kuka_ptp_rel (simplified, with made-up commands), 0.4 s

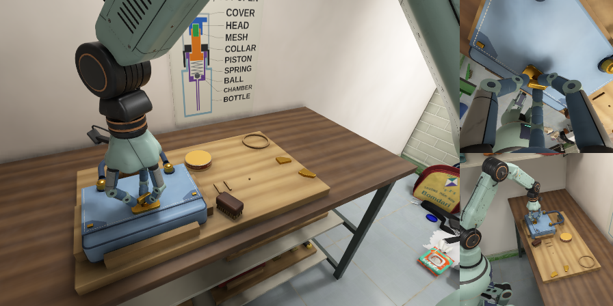R joints -33 24 102 -7 47 117, 394 263 117, -1 0 -100, 17 -99 0, 15, tips 0 -21 146, 13 4 146, -9 8 146. Torso joints 201. Base. Camera 12 278 462, 73 -40 -56, -45 -89 4

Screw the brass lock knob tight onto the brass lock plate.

PTP_REL {A1 -0.13, A2 -0.16, A3 0.16, A4 -0.37, A5 0.14, A6 13.73}
GRIP(0.2)
SET_thumb({thumb_x 0.0, thumb_y -2.3, thumb_z 0.8})
SET_index({index_x 0.5, index_y 3.8, index_z 1.6})
SET_middle({middle_x -2.5, middle_y -0.1, middle_z 1.4})
